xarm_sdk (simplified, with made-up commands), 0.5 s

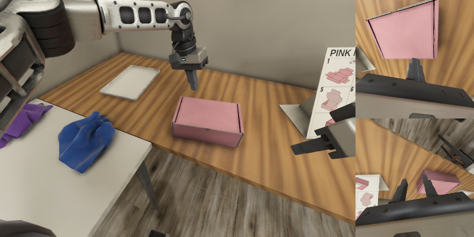R 353 -200 176, 35 16 -92, -48 88 -3, 40. L 564 71 147, 2 -28 -96, 34 90 -26, 0. Base. Head 14 45. Camera 119 20 431, 69 17 -71, 24 -97 0
right.set_servo_cartesian([353.4, -200.4, 175.9, -178.3, 22.7, -150.5])
right.set_gripper_position(306)
left.set_servo_cartesian([564.5, 71.3, 146.5, -164.9, 6.4, 161.2])
left.set_gripper_position(0)
base.move(0.0, 0.0, 0.0)
head.move(14.0, 45.0)

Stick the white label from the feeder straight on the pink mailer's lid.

right.set_servo_cartesian([316.8, -335.9, 199.2, -160.2, 21.4, -130.3])
left.set_servo_cartesian([562.2, 81.9, 148.5, -165.7, 5.2, 163.6])
base.move(0.1, 0.0, 0.0)
